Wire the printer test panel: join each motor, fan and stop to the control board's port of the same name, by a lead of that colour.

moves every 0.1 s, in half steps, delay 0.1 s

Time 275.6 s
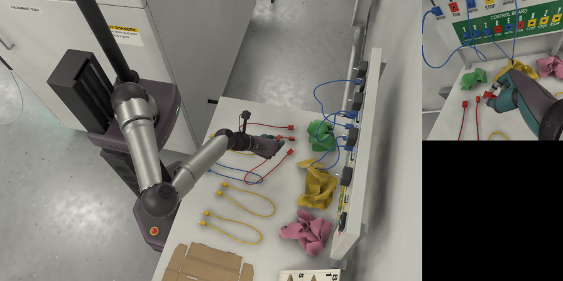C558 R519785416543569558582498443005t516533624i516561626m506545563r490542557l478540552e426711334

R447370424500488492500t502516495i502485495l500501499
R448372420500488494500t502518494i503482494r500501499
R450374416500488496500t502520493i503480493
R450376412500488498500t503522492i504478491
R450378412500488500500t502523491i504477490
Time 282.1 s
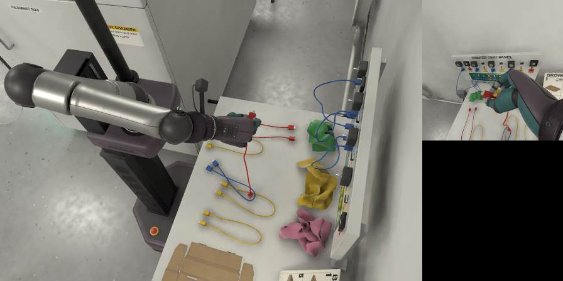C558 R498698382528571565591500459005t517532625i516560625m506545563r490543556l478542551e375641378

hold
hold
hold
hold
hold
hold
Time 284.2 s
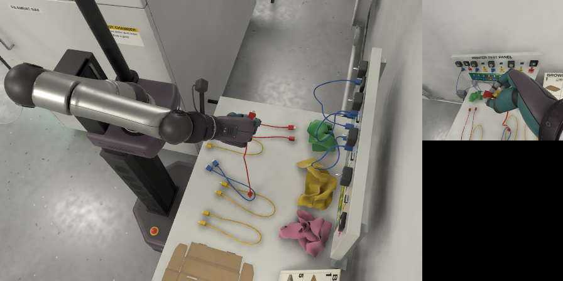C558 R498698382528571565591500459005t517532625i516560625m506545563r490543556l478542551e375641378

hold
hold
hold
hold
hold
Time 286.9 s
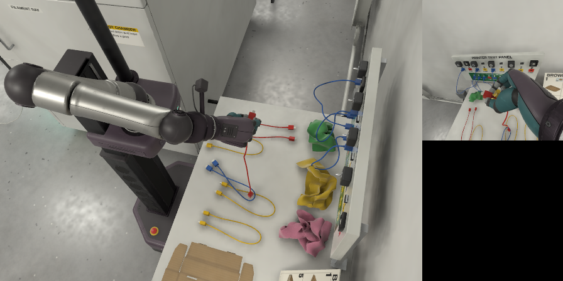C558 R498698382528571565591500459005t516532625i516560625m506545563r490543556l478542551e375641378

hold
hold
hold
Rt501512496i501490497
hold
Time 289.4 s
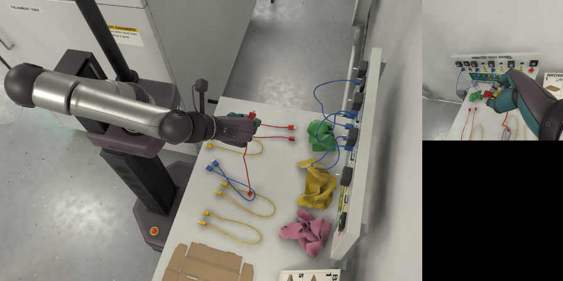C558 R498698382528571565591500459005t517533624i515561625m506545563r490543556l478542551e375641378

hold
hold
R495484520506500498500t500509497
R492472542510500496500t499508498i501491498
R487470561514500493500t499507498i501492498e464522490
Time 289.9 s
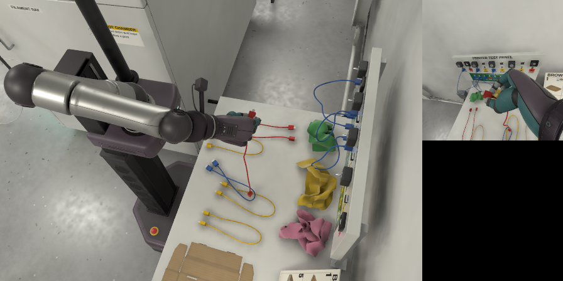C558 R498696385529569567591501459005t516533624i515561626m506545563r490543556l478542551e373641379

R485480571516500493500i501493498m500500501r500500501e455542466
R485494575516500493500t501507499l501500501e456552452
R483504577516500493500t501506499m500500502r500500502e466546458
R484514579514500495500i501494498m500500502l501499502e475534469
R484520579512500495500r500499501
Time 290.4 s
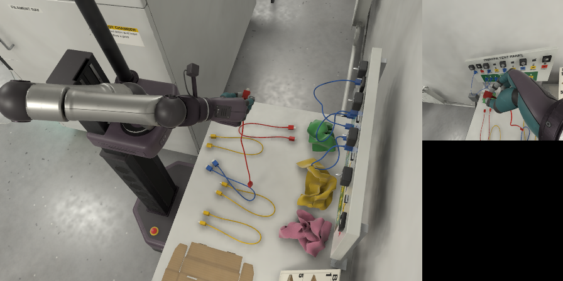C558 R495695401533559574591501459005t516532625i515561625m506545564r490543557l479541552e365649372

R485526575510500494500m500500502r500499501
R485530567510500494500
R490540556508500496500
R500550542506502496500
R521564519504510496500t501506498r500500501
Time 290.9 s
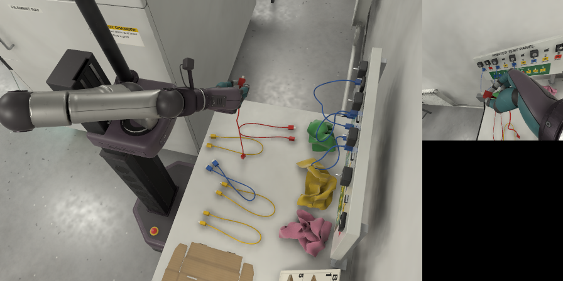C558 R493702415535553578591500459005t516532625i516561625m506544566r490542558l479540553e366653368

R546574498500522496500
R573582481496536496500
R593586474492544498500t501508498i501492498r499500499
R597586474488548497500t501509498i501491498m500500499l500501499
R595582478488548497500t501510497i502490497m500500498r500501498e689484490
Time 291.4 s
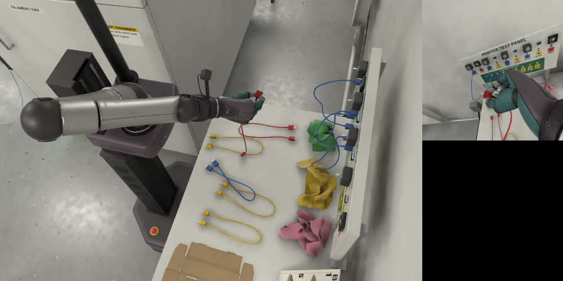C558 R511721411556553564577496436005t516533624i515561626m507544565r490542558l479541553e391649360

R589582484486550497500t501512496i502488496r500501498l500501498e693516483
R583588488486552499500m500500498r500501498e703542485
R579594489486552501500e708556503
R578602491484556503500e717574524
R582610494484562505500e720598544
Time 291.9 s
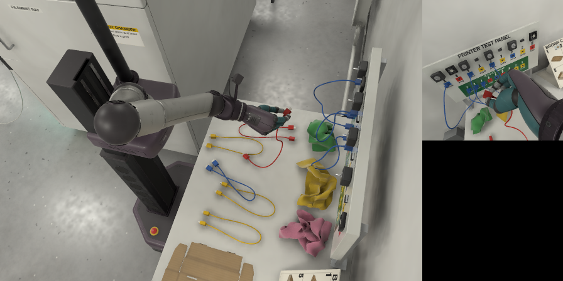C558 R528739407573557538551490415005t517533624i516561625m507545563r490543556l478542551e434658358

R584616494484566507500e709616563
R584616492484566509500e685626578
R583598486484564509500e647614581
R585574480485560511500e613598579
R587546472489554512500e581576570
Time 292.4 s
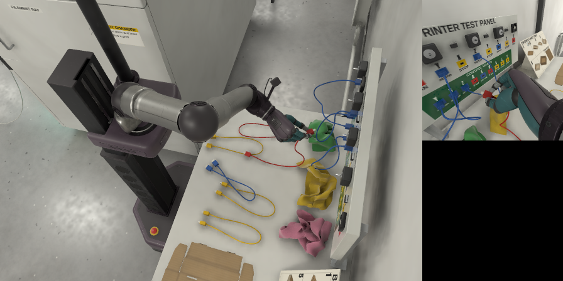C558 R549763403576564491505480402005t517533624i516561625m507544563r490543556l478542551e471682372

R588526464493546514500e558560557
R576512457496534510500
R560508457
R535504468
R517502481t500509498i501491497m500501499
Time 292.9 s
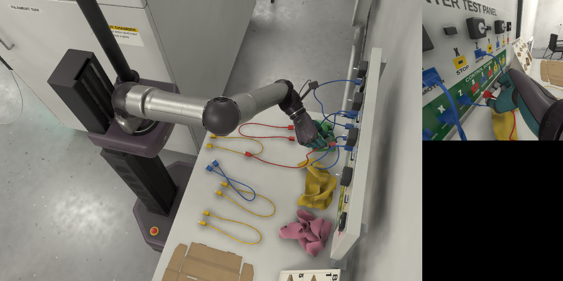C558 R563766394569568475488477403005t517533624i516561625m507545563r490543556l478542551e479691380

R504498492t500507498i501492498
Rt500505499i501495499m500500501r500500501l500500501
Rm500499503l500499502
Rr500499502
Rm500500503
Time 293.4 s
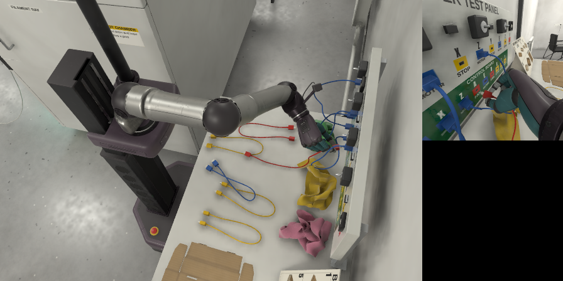C558 R563766394569568475488477403005t516532624i516561626m507544565r490542558l478541553e479691380

hold
hold
R502500498512512499500t501507498i501493498r500500501l501500501
R508502496522524497500i501492497m500500499r500501500l501500500
R514502495528532495500t501508498
R516502493528532497500i501492498m500500498r500500498
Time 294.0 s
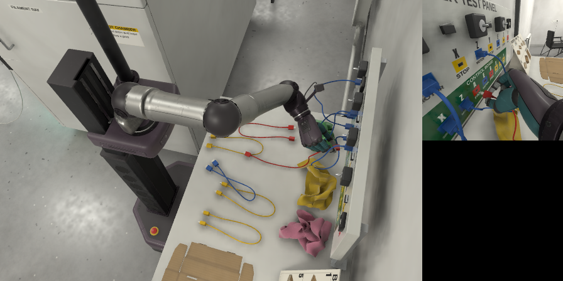C558 R564766393568569475479485403005t517532624i516561625m507545566r490542559l479541553e480693380

R516500493520522497500l500501499
R516498493512512499500
R512498495
R510498494
R506496496
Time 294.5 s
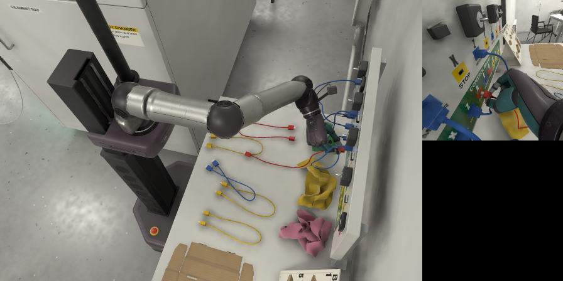C558 R568767392566571475467497406005t517532624i516561626m507545565r490542557l478542552e481696381

R502492496
R500490498
R500490498t501510498i501490497m500500499r500501499
R500492498t502511497i502488496l500500499
Rt502513496i502487495
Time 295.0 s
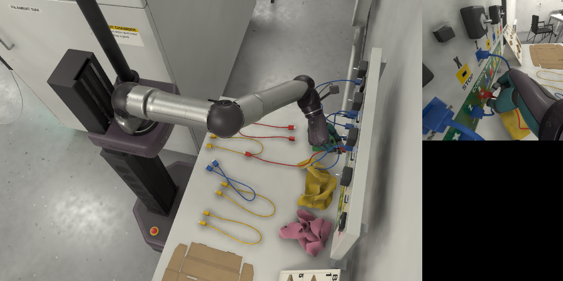C558 R569766392566571475467497406005t516533625i515561626m507545564r490543557l478542552e481695381

Rt502515495i502485495m500500499
Rt502516495i502484495
Rt503517494i503483494
hold
hold
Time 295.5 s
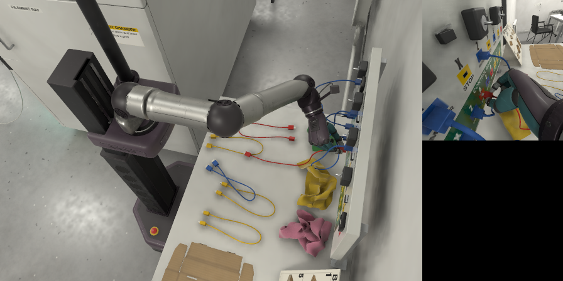C558 R569765392566571475467497406004t516533624i515561626m507545563r490543556l478542551e481695381

R504498498504506498500
R508498496508510496500
R508500496508510496500
hold
hold
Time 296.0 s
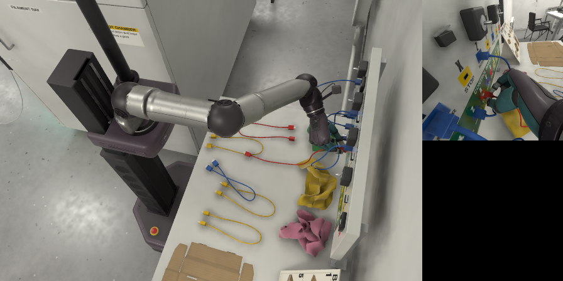C558 R570765392565571474463500407004t515533624i515560626m507545563r490543556l478542551e481696382

R502498498
hold
hold
R504500496496500500500t505521493i504479491
R508500496492502502500t505522492i504478491
R510500496
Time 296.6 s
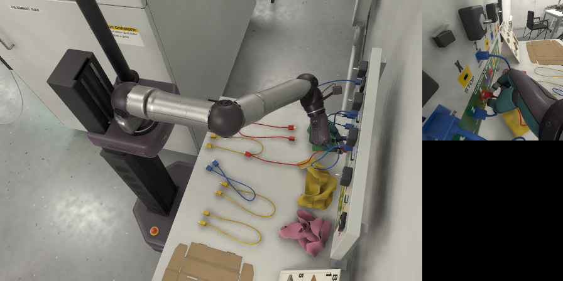C558 R570766392565571473462500407004t515533624i516560625m507545563r490543556l478542551e482696383

R512500497t506522492i504478491
R512500493
R512500495
R510498496500500498500t506521492i497476489
hold
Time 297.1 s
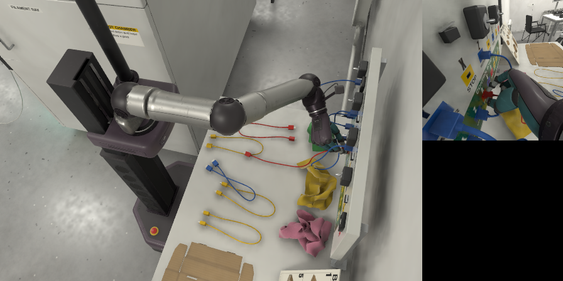C558 R571766391564571471461497408002t514535624i525560626m507545563r490543556l478542551e483697385

R502500498500498500500t510521492
R492502498500494500500t512522492i504478491
R490502498
hold
hold
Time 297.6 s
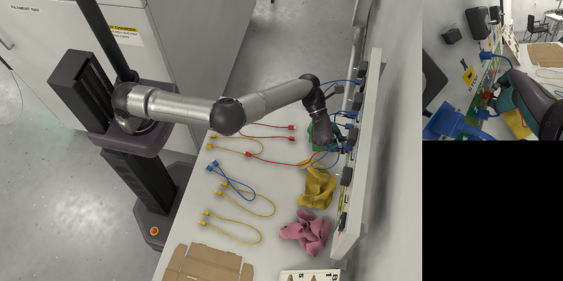C558 R571766392565571472464497407004t515533624i515560625m507545563r490543556l478542551e482696383

R496500498
hold
hold
hold
hold
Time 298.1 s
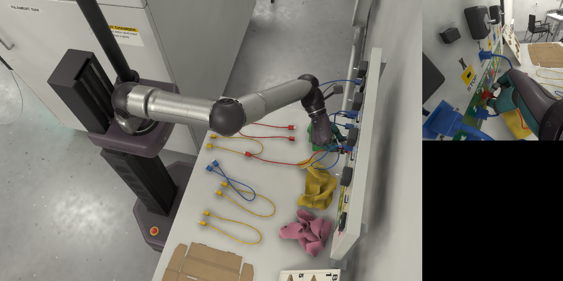C558 R571766392565571473464497407004t516533624i516560625m507545563r490543556l478542551e482696383

hold
R504500496500504500500
R510500494500508500500
R512500495500510500500
R512500495500508500500
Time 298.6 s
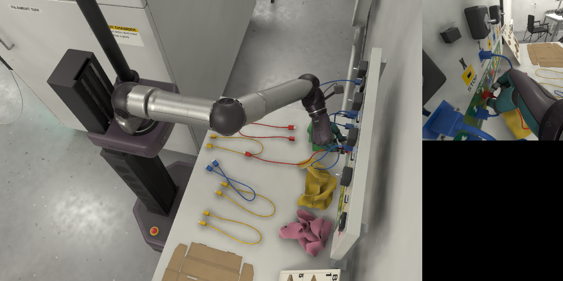C558 R571766392564571471462497408004t516533624i516560625m507545563r490543556l478542551e483697385

R510500494500500500500
R508500492500492498500
R508500492500494498500
R506500494500500498500
R500500498500500500500
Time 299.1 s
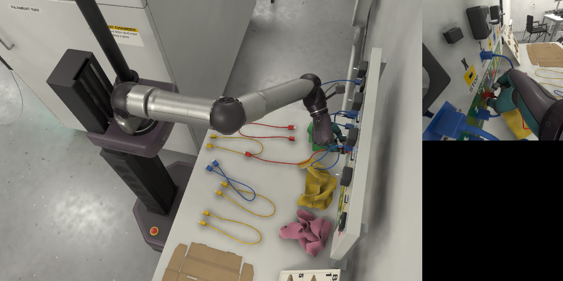C558 R572766391564571471462497407004t516533624i516560625m507545563r490543556l478542551e483697385

R492500500500498500500
R490500498500496500500
hold
hold
hold
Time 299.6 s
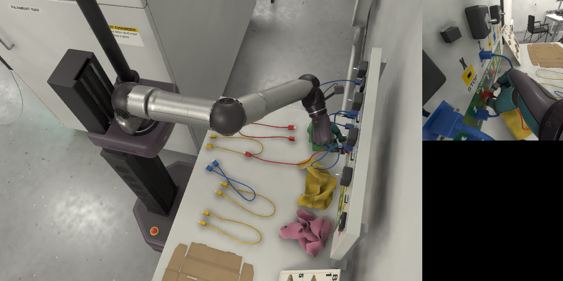C558 R571766391565571472464497407004t518533624i516560625m507545563r490543556l478542551e482696383

Rt504517494i502484494
Rt501506498i500494498
Rt500499500i500501500
Rt500497500i500503500
Rt500496500i500505500
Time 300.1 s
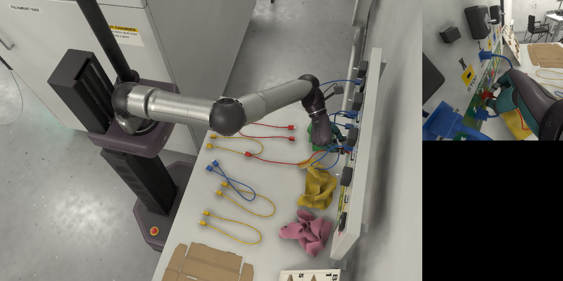C558 R571766391565571472463497407007t518530624i516561625m507545563r490543556l478542551e482696383

R498498500t499492500i500510500m500501503r500499502l501498502
Rt498493500i500508500m500499504r500498506l501497503
Rt498496500m500498508r500499505l500498505
Rt498499500i499501500m499499508r500499503
Rr500500502l500500503
